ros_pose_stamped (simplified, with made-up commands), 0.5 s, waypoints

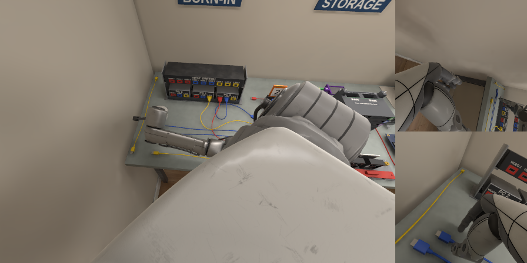R 591 -267 35, 15 12 -98, 63 -77 0, 12, tips 15 30 134, 17 70 135, 7 47 80, -11 43 71. L 206 228 51, 33 -93 15, -67 -11 74, 104, tips 9 10 133, 25 -112 135, 6 -113 135, -11 -113 131. Base. Head -47 59. Camera 99 -48 751, 36 -38 -85, -73 -69 0
right_pose: {position: {x: 0.5909, y: -0.2675, z: 0.0346}, orientation: {x: -0.938, y: -0.335, z: -0.090, w: 0.030}}
right_gripper: {position: 0.0120}
right_thumb: {thumb_x: 0.0153, thumb_y: 0.0304, thumb_z: 0.1338}
right_index: {index_x: 0.0168, index_y: 0.0702, index_z: 0.1353}
right_middle: {middle_x: 0.0070, middle_y: 0.0469, middle_z: 0.0799}
right_ring: {ring_x: -0.0107, ring_y: 0.0434, ring_z: 0.0710}
left_pose: {position: {x: 0.2061, y: 0.2276, z: 0.0508}, orientation: {x: 0.638, y: -0.126, z: 0.386, w: 0.655}}
left_gripper: {position: 0.1037}
left_thumb: {thumb_x: 0.0088, thumb_y: 0.0099, thumb_z: 0.1331}
left_index: {index_x: 0.0249, index_y: -0.1125, index_z: 0.1348}
left_middle: {middle_x: 0.0065, middle_y: -0.1126, middle_z: 0.1353}
left_ring: {ring_x: -0.0114, ring_y: -0.1133, ring_z: 0.1313}
base: {forward: 0.0000, left: 0.0000, turn_left: 0.000}
head: {pan: -0.814, tilt: 1.022}

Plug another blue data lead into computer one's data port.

right_pose: {position: {x: 0.6037, y: -0.2579, z: 0.0132}, orientation: {x: -0.941, y: -0.323, z: -0.093, w: 0.031}}
right_gripper: {position: 0.0125}
right_thumb: {thumb_x: 0.0157, thumb_y: 0.0304, thumb_z: 0.1338}
right_index: {index_x: 0.0167, index_y: 0.0701, index_z: 0.1353}
right_middle: {middle_x: 0.0069, middle_y: 0.0471, middle_z: 0.0798}
right_ring: {ring_x: -0.0107, ring_y: 0.0434, ring_z: 0.0711}
left_pose: {position: {x: 0.2065, y: 0.2278, z: 0.0506}, orientation: {x: 0.638, y: -0.126, z: 0.386, w: 0.655}}
